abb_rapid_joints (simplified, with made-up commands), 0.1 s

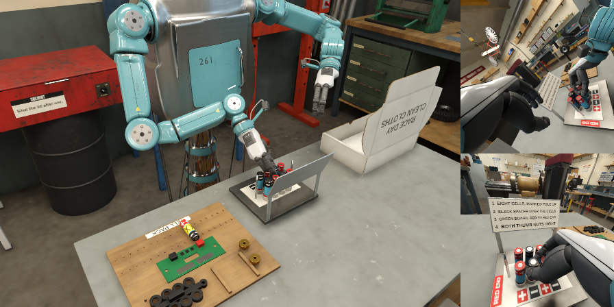R joints 26 16 -69 112 -19 -89 119, 412 -6 944, 36 45 -82, 78 -63 0, 8, tips 15 31 124, 15 63 126, 7 45 63. L joints 36 68 -47 128 69 -33 -1, 415 164 1084, 24 -31 -92, -56 73 -39, 30, tips 15 -24 124, 24 -69 125, 6 -69 125. Torso joints 424. Base. Camera 994 -622 1557, -66 51 -55, 61 79 0
T_ROB_R: MoveAbsJ [25.9,16.1,-68.5,111.7,-18.9,-88.6,119.4], v10, fine, tool0;
T_ROB_R: g_MoveTo 8.3;
T_ROB_R: Set_thumb [14.8,30.9,124.4];
T_ROB_R: Set_index [15.4,63.2,125.6];
T_ROB_R: Set_middle [6.9,45.2,62.7];
T_ROB_L: MoveAbsJ [36.1,67.6,-46.8,127.5,69.5,-32.7,-1.3], v10, fine, tool0;
T_ROB_L: g_MoveTo 30.1;
T_ROB_L: Set_thumb [15.2,-24.0,124.4];
T_ROB_L: Set_index [23.7,-69.2,125.1];
T_ROB_L: Set_middle [6.5,-69.1,124.8];
Set_torso [423.9];
Set_base [0.0,0.0,0.0];

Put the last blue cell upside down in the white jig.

T_ROB_R: MoveAbsJ [26.0,16.4,-68.5,112.1,-18.6,-88.3,119.1], v20, fine, tool0;
T_ROB_R: g_MoveTo 10.1;
T_ROB_R: Set_thumb [14.8,28.9,124.4];
T_ROB_R: Set_index [15.4,64.2,125.6];
T_ROB_R: Set_middle [6.9,45.2,62.6];
T_ROB_L: MoveAbsJ [36.1,67.6,-46.8,127.6,69.4,-32.8,-1.2], v10, fine, tool0;
T_ROB_L: g_MoveTo 30.0;
T_ROB_L: Set_thumb [15.4,-24.4,123.9];
T_ROB_L: Set_index [23.6,-69.3,125.0];
T_ROB_L: Set_middle [6.5,-69.3,124.9];
Set_base [-0.1,-0.2,0.0];
